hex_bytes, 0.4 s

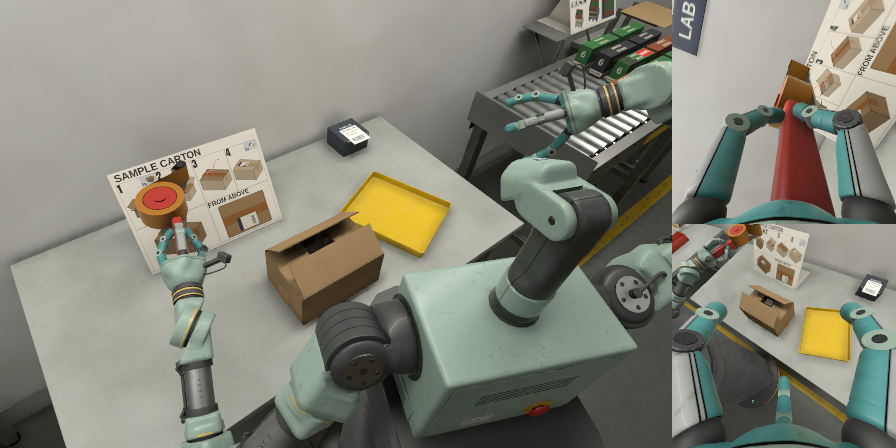R 412 499 737, -79 59 18, 54 52 67, 134, tips 0 -76 147, 65 38 147, -65 37 147. L -305 714 607, -33 -10 94, 70 64 31, 14, tips 0 20 145, 7 -3 144, -16 -7 145. Base. Camera 1015, 4 74 67, 100 -6 0

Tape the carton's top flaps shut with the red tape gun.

8D8613993A107E6B070DF800800800800800800800800800AD077A9FE89FAF89D5FFF800800800800800800800800800800800800
